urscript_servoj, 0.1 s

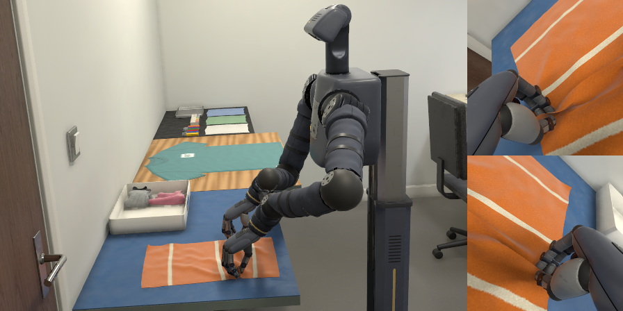R joints 21 8 -69 110 -14 -95 68, 384 51 14, 3 1 -100, 100 0 3, 0, tips 16 41 122, 21 55 125, 5 57 124, -13 53 121, -28 55 109. L joints 33 71 -79 129 5 -58 84, 385 264 14, 3 0 -100, -100 0 -3, 0, tips 16 -40 123, 21 -55 125, 4 -56 125, -12 -51 122, -28 -53 110. Torso joints 732. Base. Camera 372 1731 748, 0 -97 -26, -100 1 -6
servoj([0.3589, 0.1420, -1.2086, 1.9152, -0.2434, -1.6657, 1.1828]) # right
rq_move(255) # right
set_thumb([0.016, 0.041, 0.122]) # right
set_index([0.021, 0.055, 0.125]) # right
set_middle([0.005, 0.057, 0.124]) # right
set_ring([-0.013, 0.053, 0.121]) # right
set_little([-0.028, 0.055, 0.109]) # right
servoj([0.5765, 1.2436, -1.3874, 2.2571, 0.0930, -1.0130, 1.4658]) # left
rq_move(255) # left
set_thumb([0.016, -0.040, 0.123]) # left
set_index([0.021, -0.055, 0.125]) # left
set_middle([0.004, -0.056, 0.125]) # left
set_ring([-0.012, -0.051, 0.122]) # left
set_little([-0.028, -0.053, 0.110]) # left
set_torso([0.732])
set_base([0.000, 0.000, 0.0000])

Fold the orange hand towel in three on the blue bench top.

servoj([0.3598, 0.1415, -1.2069, 1.9104, -0.2405, -1.6640, 1.1816]) # right
set_thumb([0.017, 0.052, 0.118]) # right
set_index([0.021, 0.047, 0.122]) # right
set_middle([0.005, 0.053, 0.123]) # right
set_ring([-0.013, 0.051, 0.121]) # right
set_little([-0.028, 0.054, 0.109]) # right
servoj([0.5758, 1.2421, -1.3891, 2.2506, 0.0984, -1.0101, 1.4634]) # left
set_thumb([0.017, -0.053, 0.118]) # left
set_index([0.020, -0.047, 0.122]) # left
set_middle([0.005, -0.052, 0.123]) # left
set_base([0.000, 0.000, 0.0003])
